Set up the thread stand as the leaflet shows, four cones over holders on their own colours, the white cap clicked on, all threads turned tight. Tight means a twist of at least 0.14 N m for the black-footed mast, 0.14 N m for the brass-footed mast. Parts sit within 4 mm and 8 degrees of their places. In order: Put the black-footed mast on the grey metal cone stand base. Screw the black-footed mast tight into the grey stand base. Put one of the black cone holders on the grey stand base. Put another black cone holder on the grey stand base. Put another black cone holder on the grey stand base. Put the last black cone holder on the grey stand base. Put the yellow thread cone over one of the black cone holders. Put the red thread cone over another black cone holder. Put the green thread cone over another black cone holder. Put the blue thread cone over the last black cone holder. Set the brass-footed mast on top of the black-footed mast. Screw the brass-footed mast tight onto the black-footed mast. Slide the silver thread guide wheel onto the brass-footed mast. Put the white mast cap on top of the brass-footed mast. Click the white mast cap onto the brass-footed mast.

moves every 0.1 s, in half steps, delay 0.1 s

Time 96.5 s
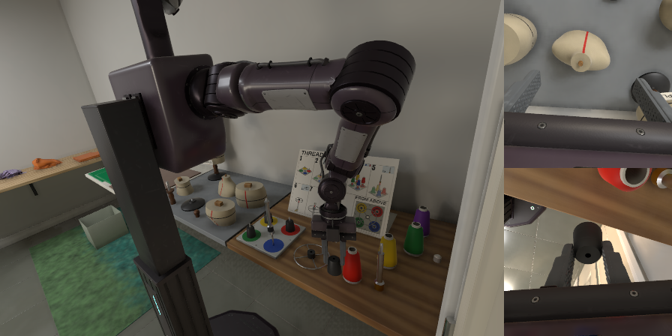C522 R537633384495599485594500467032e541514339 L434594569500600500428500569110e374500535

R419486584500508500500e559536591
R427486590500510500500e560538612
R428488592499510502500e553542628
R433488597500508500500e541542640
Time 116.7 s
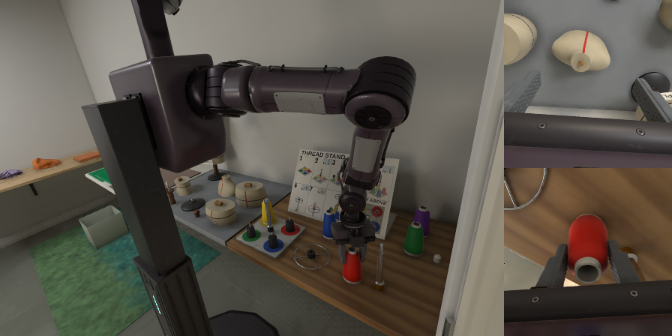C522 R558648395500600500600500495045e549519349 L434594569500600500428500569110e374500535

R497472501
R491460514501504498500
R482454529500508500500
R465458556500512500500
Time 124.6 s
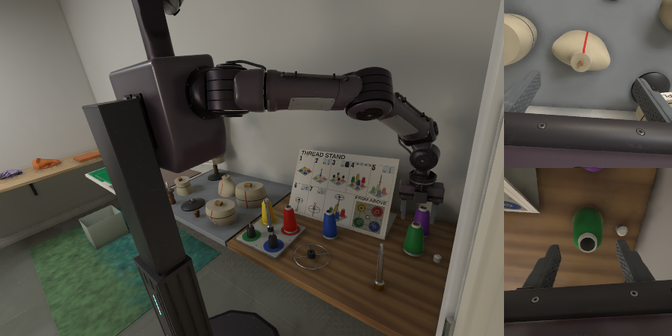C522 R617634415500600500584500446065e560523384 L434594569500600500428500569110e373501535

R498556499
R498552499
R496540498
R496520498
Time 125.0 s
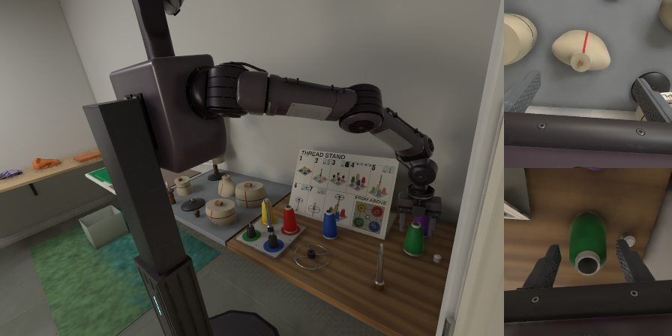C522 R617646415500600500584500446065e559532390 L434594569500600500428500569110e373501535

hold
hold
R496498498500500500475
hold
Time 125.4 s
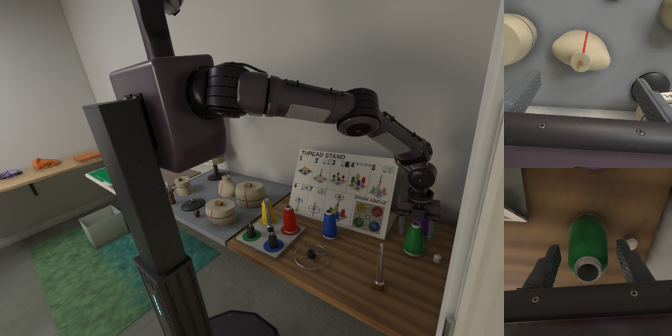C522 R617648415500600500584500446065e558534392 L434594569500600500428500569110e373501535

hold
hold
hold
hold
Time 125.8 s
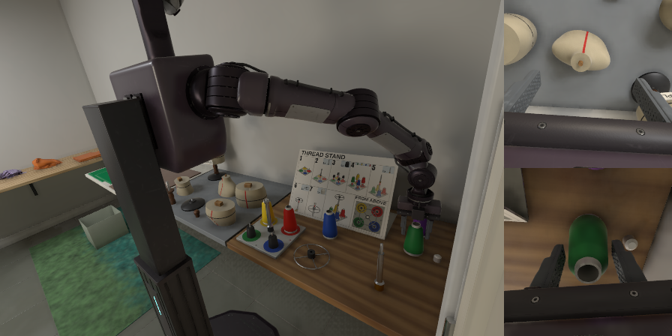C522 R617648415500600500584500446047e558534392 L434594569500600500428500569110e373501535

hold
hold
R496498498500500500494
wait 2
R496484498
R495470496
R479462488
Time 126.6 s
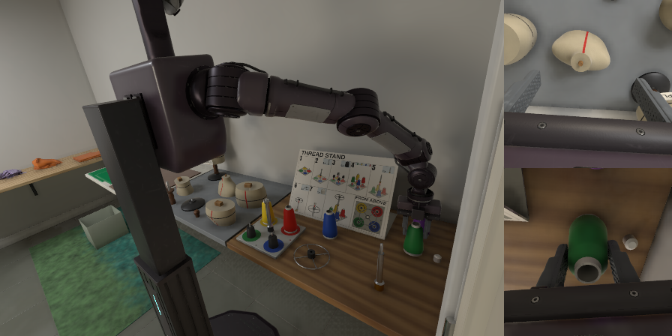C522 R617647415500600500584500446045e558534392 L434594569500600500428500569110e373501535

R456462482
R425468472500502500500
R401474467
R389480468
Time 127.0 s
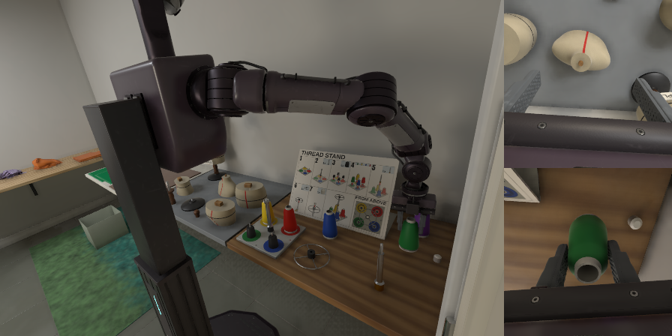C522 R608640411500600500584500446045e559524375 L434594569500600500428500569110e373501535

R383484472
R380488477
R381486485
R381484491502502501500
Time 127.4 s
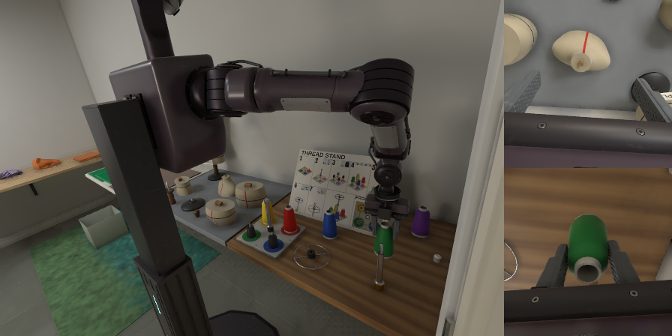C522 R583636405501600500584499445045e553519355 L434594569500600500428500569110e373501535

R380482497
R381480504
R382480511499500502500
R384478521
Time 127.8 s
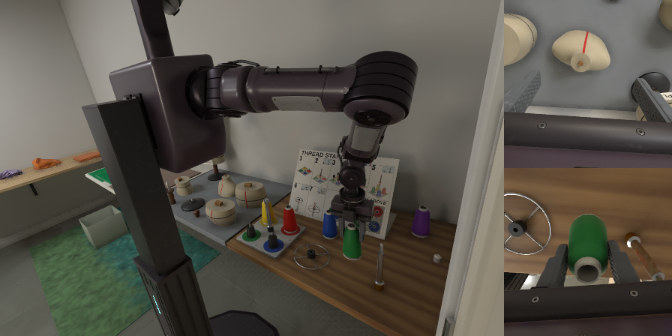C522 R558632404501600501583500445045e547517346 L434594569500600500428500569110e374501535

R386476527
R391476535500502500500
R392478542
R396478549
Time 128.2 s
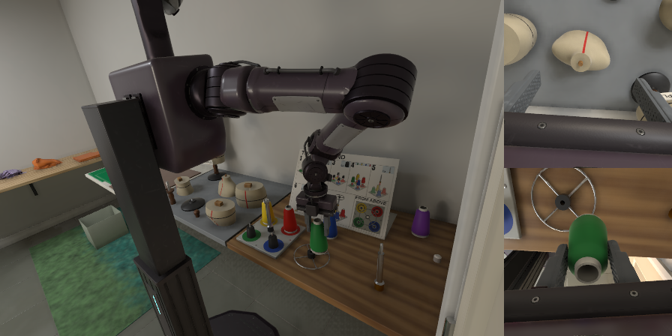C522 R533628410501600500583500444045e549518348 L434594569500600500428500569110e374501535

R398478554e546536610
R402480563e544538644
R408482570500502500500e530540668
R412486576e509540676
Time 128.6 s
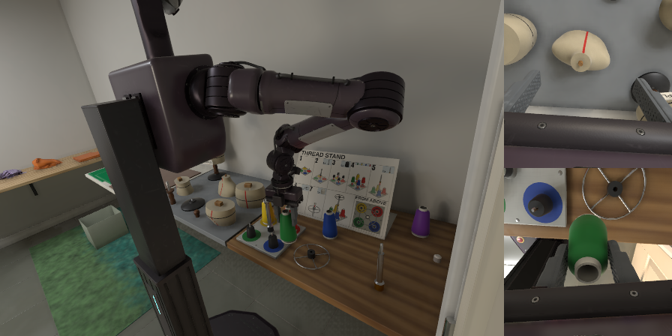C522 R511623422501600500583500444045e558526371 L434594569500600500428500569110e374500535

R414488581499502502500e489514685
R416492587e471478691
R422498587e451460678
R429506586e438478639
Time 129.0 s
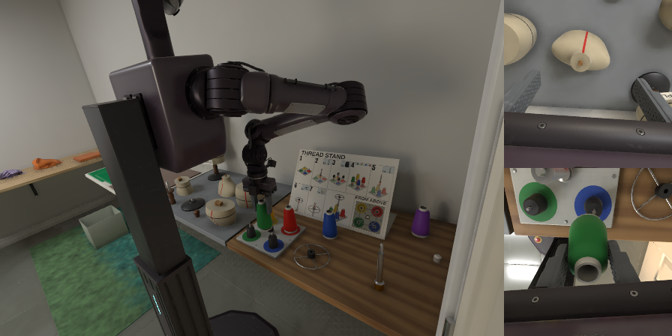C522 R490621443500600500582500443045e553527422 L434594570500600500428500569110e373501535

R439516580502502501500e441506594
R458524558
R476528533502500501500
R491518514
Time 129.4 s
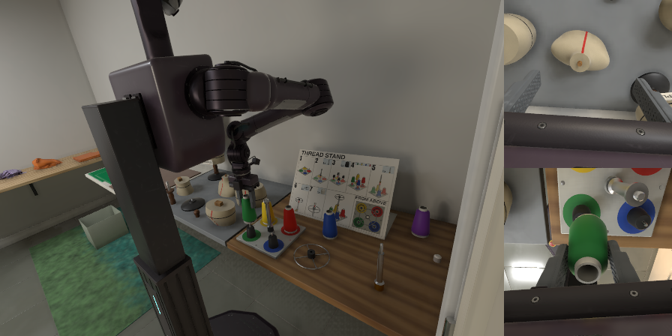C522 R479624458500600500582500442045e544529435 L434594570500600500428500569110e373501535

R497506501
hold
hold
hold
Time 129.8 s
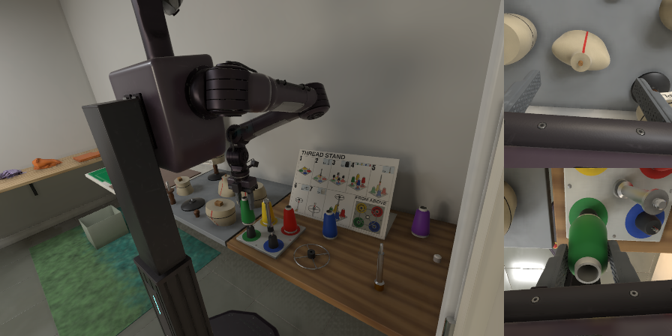C522 R478627460500600500582500442045e542530436 L434594569500600500428500569110e374501535

hold
R502498496
hold
R502498496
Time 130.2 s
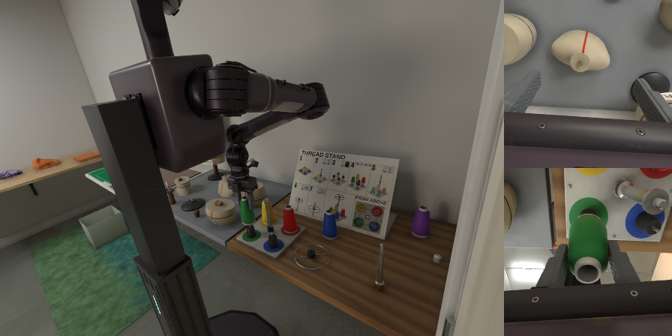C522 R478627460500600500582500442045e542530436 L434594570500600500428500569110e373501535

hold
hold
R501504498
R501514498
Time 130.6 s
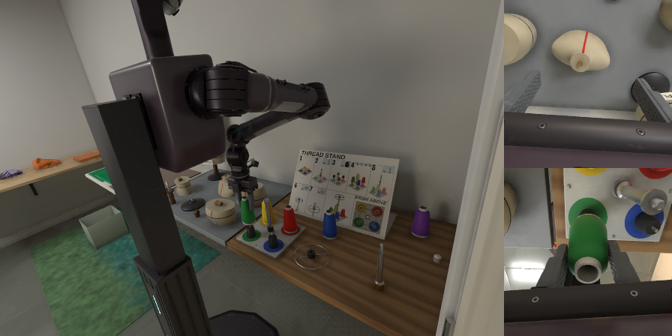C522 R478627460500600500582500442045e542530436 L434594570500600500428500569110e373501535

R499534497
R501550498
R499558497
R500556496
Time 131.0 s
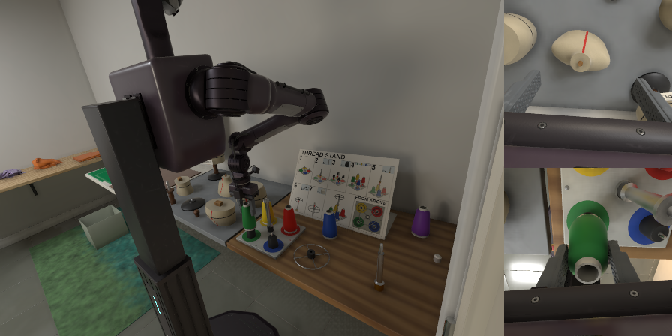C522 R479636460500600500582500442045e541534436 L434594570500600500428500569110e374501535

R501544498
R501530498500500500515
R499516497
hold
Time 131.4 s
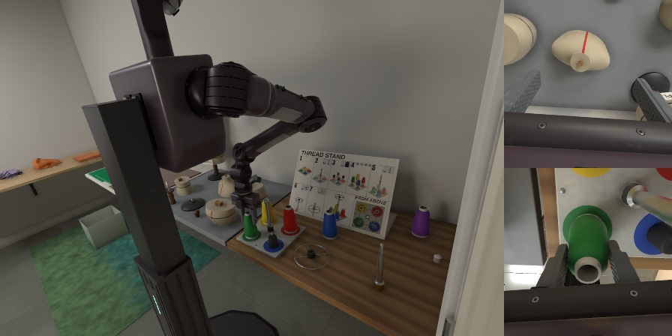C522 R479645460500600500582500442045e539540435 L434594570500600500428500569110e374501535

hold
hold
hold
hold
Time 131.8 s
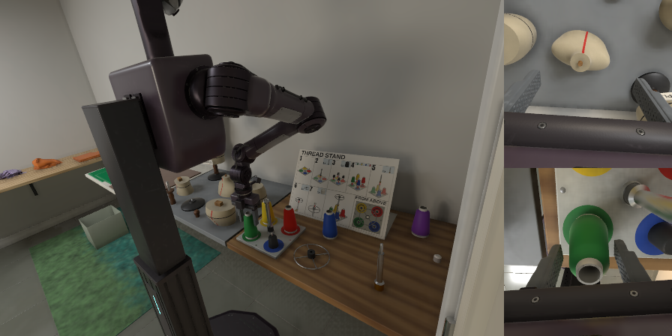C522 R478645460500600500582500442060e539540435 L434594570500600500428500569110e374501535

hold
R502480496
R502460496
R499444497
R500436496500500500506
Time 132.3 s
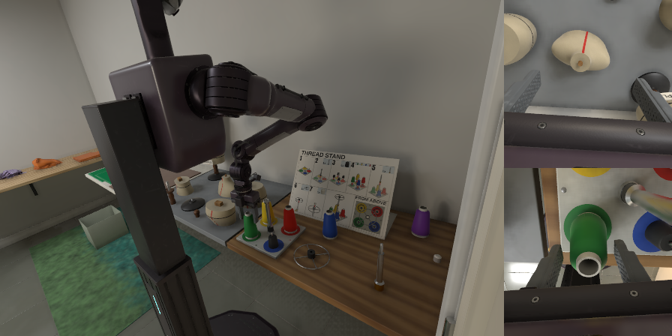C522 R479641460500600500582500442060e540538435 L434594570500600500428500569110e374501535

R511440485
R528454473
R554470455500498500500e545464450
R577484439e559462421
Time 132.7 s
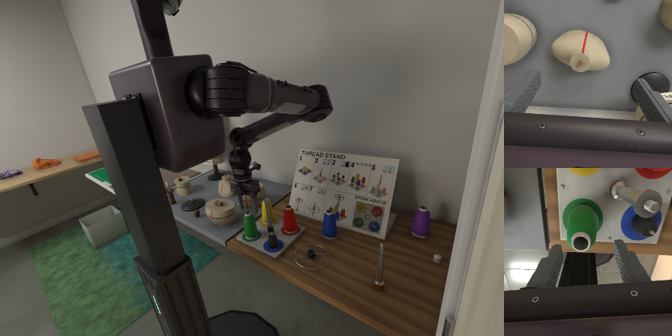C522 R481629457500600500582500442060e545531432 L434594570500600500428500569110e374501535

R591496437e560464400
R600504441500498500500
R605508454
R608510466500498500500
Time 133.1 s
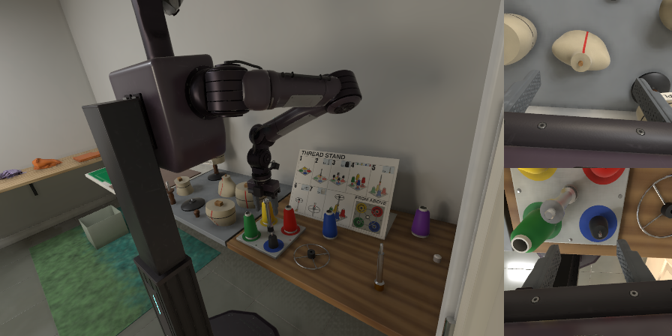C522 R501627445500600500582500443066e557523411 L434594569500600500428500569110e374501535

R611510479500498500500
R613508489e505490414
R614508502500498500500
R614508511
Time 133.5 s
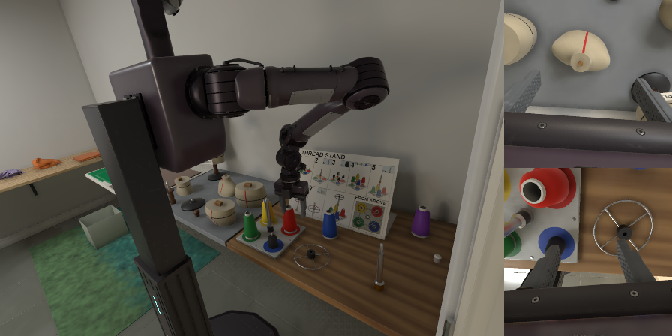C522 R525629440500600500583500444066e561519389 L434594570500600500428500569110e373500535

R610504525501498498500
R600502531
R578500532500498500500
R554498525
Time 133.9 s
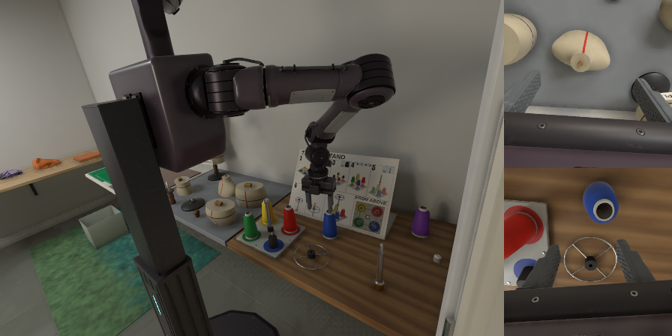C522 R549631445500600500584500445066e561517386 L434594569500600500428500569110e374500535

R527498513
hold
hold
hold
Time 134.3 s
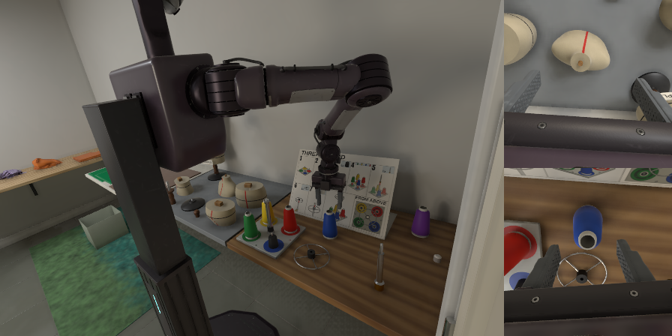C522 R557631449500600500584500446066e561517388 L434594570500600500428500569110e373500535

hold
hold
hold
R498500499
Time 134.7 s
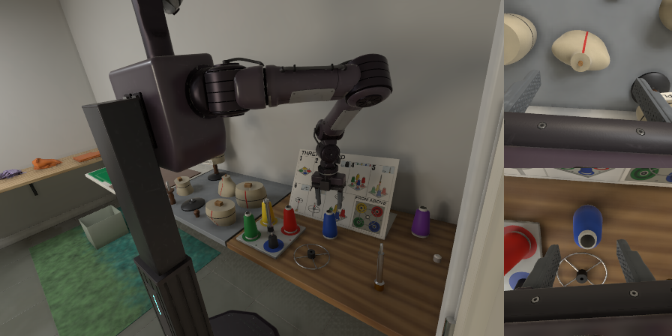C522 R557631448500600500584500446066e561517388 L434594570500600500428500569110e373500535

hold
R499500497
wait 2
R501518498
R501538498
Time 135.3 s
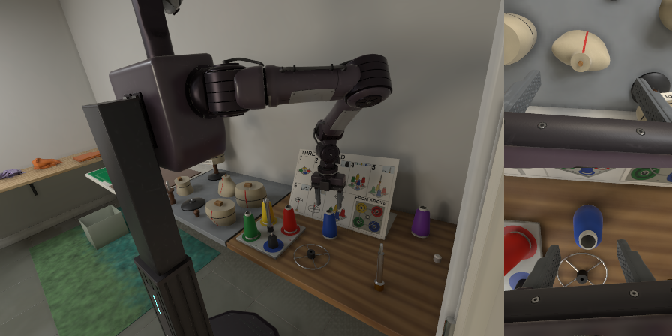C522 R556631448500600500584500446066e561517388 L434594569500600500428500569110e373500535

R499554497
R499558497
R499552497
R501540498e496520522
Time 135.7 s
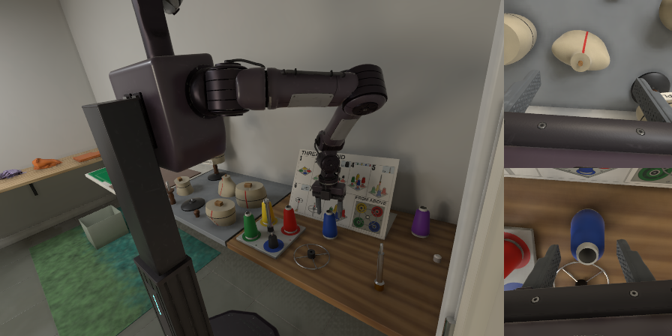C522 R557642448500600500584500446066e561523392 L434594570500600500428500569110e373500535

R499522497e498510514
Re499500506
hold
R498500499501500498475
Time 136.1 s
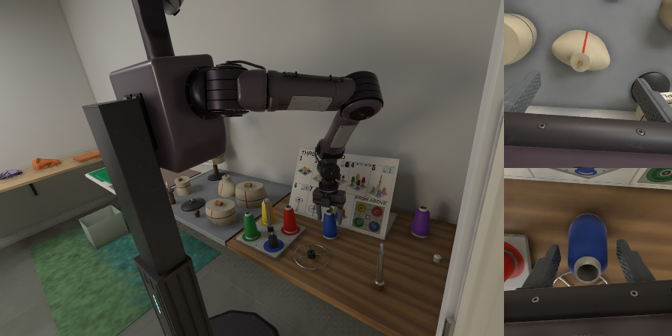C522 R557648448500600500584500446066e560525395 L434594570500600500428500569110e373501535

hold
hold
R501498498
hold
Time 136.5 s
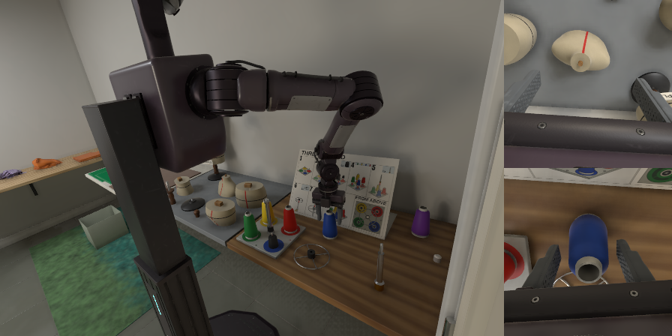C522 R556648449501600500584500446059e560525395 L434594570500600500428500569110e373501535

hold
hold
R499498497500500500494
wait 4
R501498498
R501496498
hold
hold
